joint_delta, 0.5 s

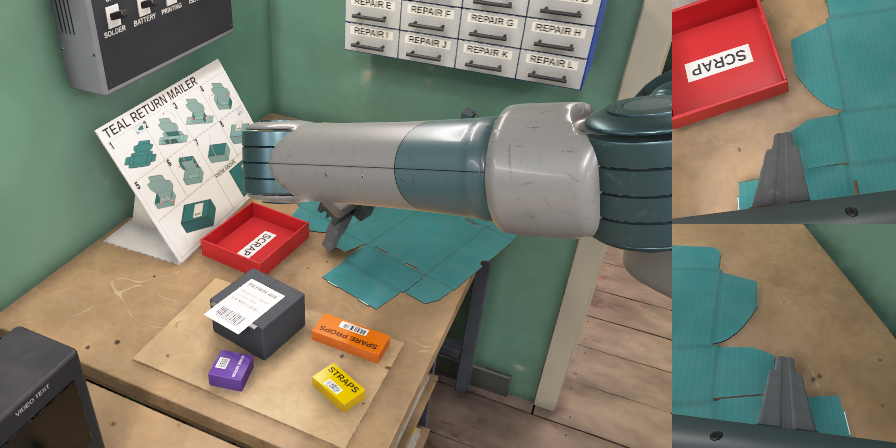R joints 22 27 -25 89 13 -61 30, 739 -331 17, 66 -6 -75, -8 -100 1, 0. L joints 73 15 -106 81 52 -66 89, 699 49 31, 37 6 -93, 14 -99 0, 0. Torso joints 841. Base. Camera -111 738 794, 63 -54 -56, -65 -76 2

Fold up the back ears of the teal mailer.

R502497499490503511498501 L496502553523498551523501 B500500500
